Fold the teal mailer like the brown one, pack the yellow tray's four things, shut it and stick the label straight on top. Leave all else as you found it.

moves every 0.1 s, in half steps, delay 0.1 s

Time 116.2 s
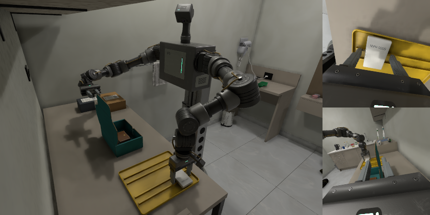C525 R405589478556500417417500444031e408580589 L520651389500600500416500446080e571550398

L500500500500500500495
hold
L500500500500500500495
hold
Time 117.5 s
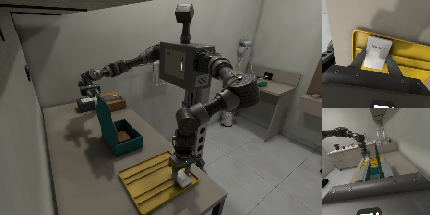C525 R406589478556500417417500444031e408580589 L520651389500600500416500446057e571550398

hold
L500500500
hold
hold
hold
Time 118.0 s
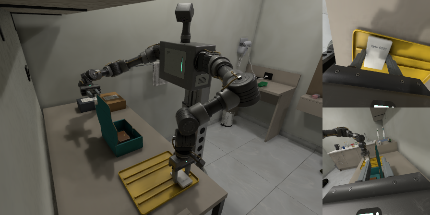C525 R406589478556500417417500444031e408579589 L520651389500600500416500446057e570549398

hold
hold
L502500499
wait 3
L500490500
L498472501
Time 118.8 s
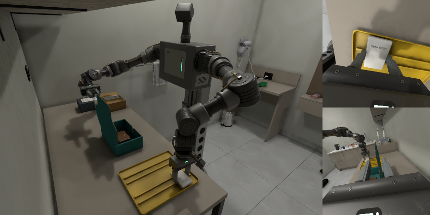C525 R406589478556500417417500444031e408579589 L520651389500600500416500446057e571549398

L492440509
L481416521
L456426547
Re498500501 L431452570e440476500
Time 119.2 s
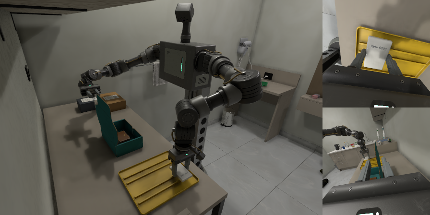C525 R406589477556500417417500444031e408579589 L518641391499600500416500446057e572545398

L414470584e414480503
L412474588500498500500e408482508
L412478591e406480512
L415478591e394472523
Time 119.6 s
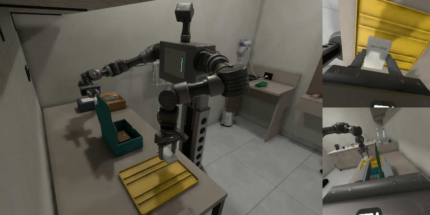C525 R405589478556500417417500444031e408579589 L502633407500600500416500445057e557540398

L415480588e394474528
L414484587e397484533
L415492588e400496539
L413494590e398502546
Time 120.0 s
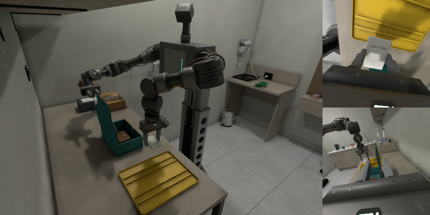C525 R406589478556500417417500444031e408580589 L482629428500600500417499445057e530536406

L415498588502498499500e397494557
L413500590e395482568
L415502588e401488574
L411502589
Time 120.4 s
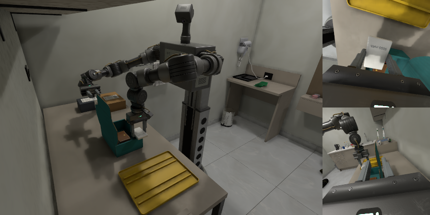C525 R406590477556500417417500444031e408580590 L466629444501600500417501444057e513534416

L412504591
L420504582
L450502552
L483500520
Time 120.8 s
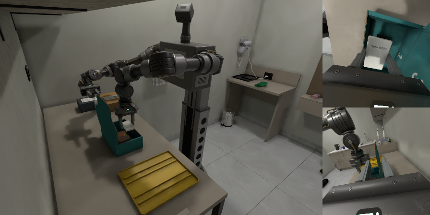C525 R405589478556500417417500444031e408580589 L446630465501600501417501444057e493536436

hold
hold
hold
hold
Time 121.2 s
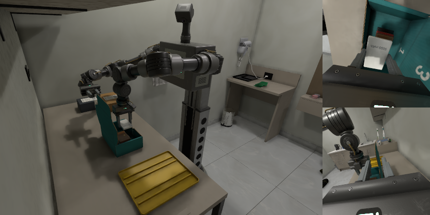C525 R406589477556500417417500444031e408580589 L446630465500600501417500444057e493536435

L484528493
L473556483498498501500
L476570484
L483564488
